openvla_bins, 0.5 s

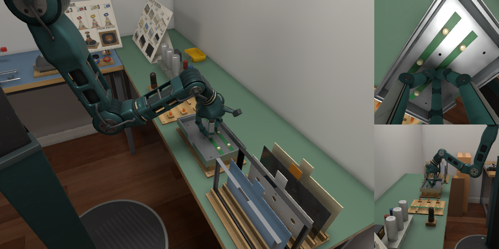R 78 31 880, 2 76 64, -83 38 -42, 0, tips 0 -10 153, 6 3 152, -7 4 153. Base. Camera 643, -1 -77 -64

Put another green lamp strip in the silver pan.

128 115 119 127 126 127 0 128 132 126 123 125 125 133 125 124 128 128 128
